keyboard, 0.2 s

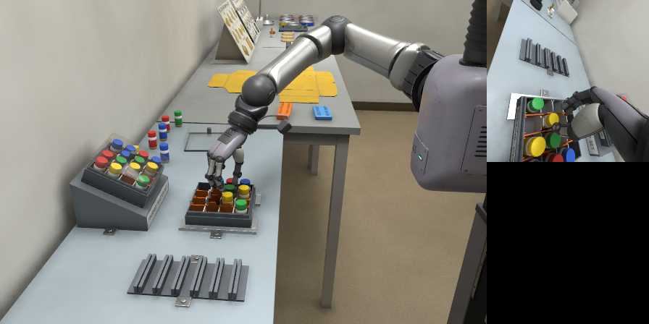R -35 449 832, 1 100 0, -77 1 -64, 26, tips 13 20 105, 20 59 105, 5 58 106, -9 33 55. Base. Camera 533, 0 43 90, 100 0 0

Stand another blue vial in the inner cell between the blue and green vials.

> d1 r1 s2 x1 B 4 -11 0.0
